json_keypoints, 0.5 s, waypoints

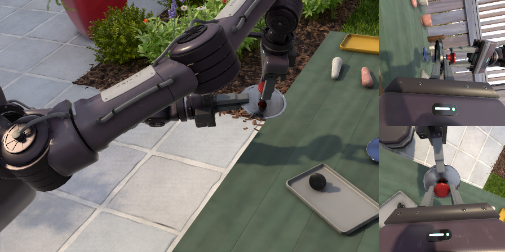R 606 -379 984, 10 28 -95, 87 44 22, 37. L 590 -329 949, 46 -89 2, -21 -9 97, 8. Camera -381 -838 1662, 67 47 -57, 49 -86 -13
{"right": {"points": [593.1, -413.1, 1098.8, 580.7, -391.4, 978.1, 630.3, -366.5, 990.9]}, "left": {"points": [534.2, -222.2, 946.7, 586.7, -329.8, 962.3, 592.6, -327.3, 935.5]}}

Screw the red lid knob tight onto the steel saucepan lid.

{"right": {"points": [592.5, -412.7, 1098.9, 575.5, -397.0, 975.8, 635.1, -360.6, 993.3]}, "left": {"points": [534.1, -222.1, 946.8, 587.5, -329.4, 959.0, 591.8, -327.5, 939.5]}}
